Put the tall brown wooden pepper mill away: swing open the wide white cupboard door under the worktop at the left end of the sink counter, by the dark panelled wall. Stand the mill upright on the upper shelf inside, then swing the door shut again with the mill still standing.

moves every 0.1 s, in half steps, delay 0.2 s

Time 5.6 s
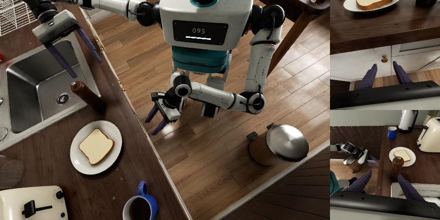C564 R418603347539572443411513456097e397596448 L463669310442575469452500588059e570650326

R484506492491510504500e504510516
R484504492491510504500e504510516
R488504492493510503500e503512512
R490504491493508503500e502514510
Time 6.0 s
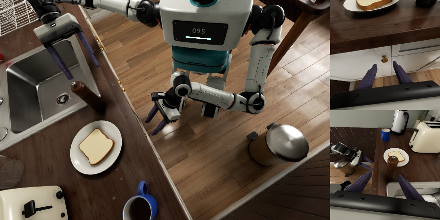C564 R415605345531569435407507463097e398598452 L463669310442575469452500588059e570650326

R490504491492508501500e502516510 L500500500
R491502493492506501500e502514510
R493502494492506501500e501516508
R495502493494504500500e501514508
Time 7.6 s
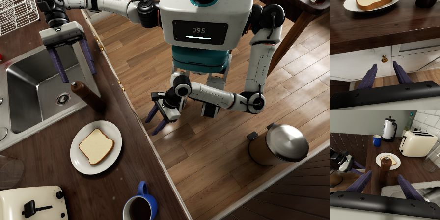C564 R411606340521559422403500474097e400606457 L463669310442575469452500588059e570650326

R512534456 L478530488
R515542446500500500481 L472538485500500500497
R515542446 L472540484
R514536451500502500473 L472536484
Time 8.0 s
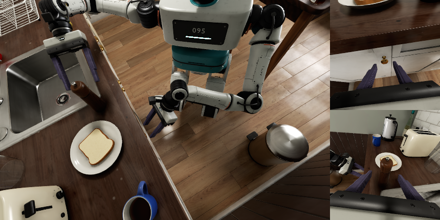C564 R412610335521559422404500474097e398606454 L460673309442575469452500588059e569650327

R513532458 L475532487500500500493
R510526466 L478526489500500500495
R505518476 L486518493
R503510486 L494510496
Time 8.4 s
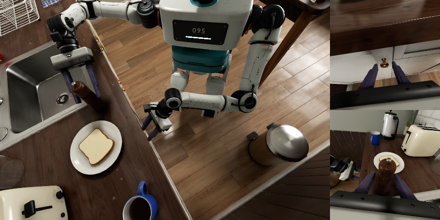C564 R415619324521559422403500475070e395607446 L454681305442576469452500588052e565652329

hold
R500502500500500500497
R500500500500500500460 L500500500500500500460
R500500500500500500460 L500500500500500500460
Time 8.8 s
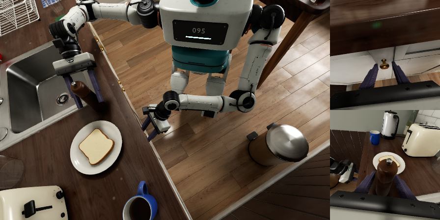C564 R416621320520559422403500475070e395607443 L452684304442576469452500588051e564652330

R500500500500500500460 L497500503501500502466
R500500500500500500490
R500500500500500500490
R500500500500500500490
hold
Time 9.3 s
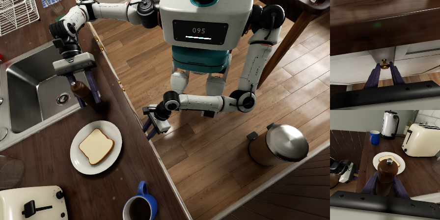C564 R416621320520559422403500475047e395607443 L452684304442575469452500588034e564652330

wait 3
L505500507500502500500
L515500511500504500500
L540500523500510500500
L563500532500514500500
L584500537497518499500
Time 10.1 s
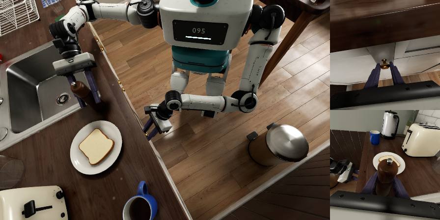C564 R416621320521559422403500475047e395607443 L455684305442575470454500589034e565653330

L594500539497520499500
L599500535497520499500
L602500532497520497500
L602500527497520497500
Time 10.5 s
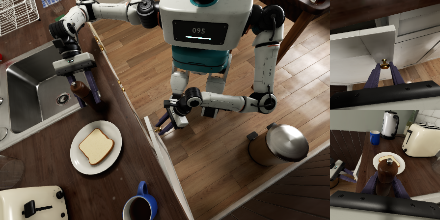C564 R416621320521559422403500475047e395607443 L474684313438575478467500594034e584655328

R500498500 L602500523495520498500
R500490500 L603500518495520498500
R500476500 L603500514495520498500
R501450502 L605500509495518498500
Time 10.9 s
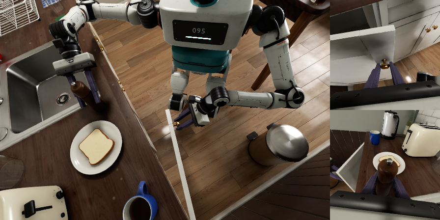C564 R416621320521559422403500475047e395607443 L496684318435575488483501598034e609653331

R504430500 L606500506493518499500
R524424496500502500500 L607500502493518499500
R546430492500504500500 L605500498495518498500
R572452486498508501500 L605500493494518496500
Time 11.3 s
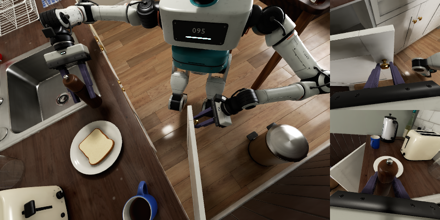C564 R417610320521559422403500475047e394607439 L519684319433575497499502600034e633643340

R589474481498510501500e498490436 L606500489492518497500
R598486481500512500500e502482426 L606500484493518499500
R598490481499510498500 L606500480495518498500
R598492481499510498500 L604500474495518498500
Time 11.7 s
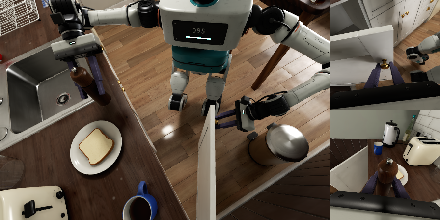C564 R431602317516559421402500480047e392606425 L539684318434575506513504599034e649630351

R598492481500510500500 L603500471495516498500
R598490481500510500500 L603500466493516499500
R598490481500510500500 L603500462493516499500
R599492483500512500500 L601500456493516499500
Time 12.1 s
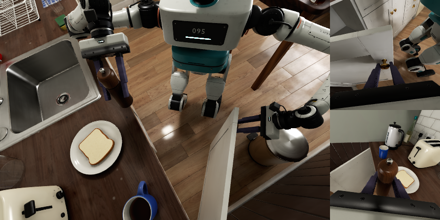C564 R452600312509559420401500488047e395601405 L561683312435574515528505596034e655622357

R599492483499512498500e564448409 L598500453495516498500
R596490482499510498500 L595500448495516498500
R595490483500510500500 L594500444493516499500
R586492484500510500500 L587500445494514500500
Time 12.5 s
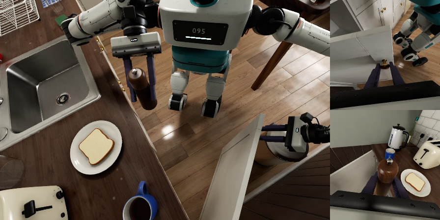C564 R476598307502559419400500498047e407591383 L585683302438574526545507589034e654624355

R575494487498508501500 L576500447494512500500
R553494491 L555500460494508500500
R533496495499502498500 L535500475
R514496498 L519500488495498498500
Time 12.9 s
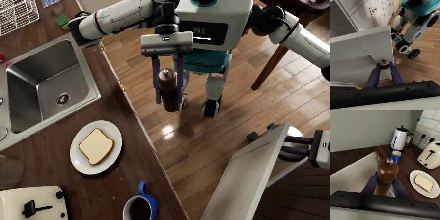C564 R494597304496559419400499505047e425582368 L601683291442574533557508582034e645629345

R504498500500500500500 L510500494
hold
hold
R499514498500504500500
R498534494500508500500
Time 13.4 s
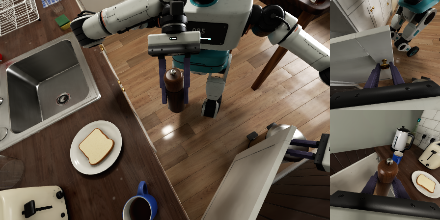C564 R497596303495559419400500506047e429580365 L604683289443575534559509580034e642630341

R497562488500514500500
R497584482500520500500e519522479
R495600478500522500500e525512481 L506500498498496501500
R493604479500524500500e528516478
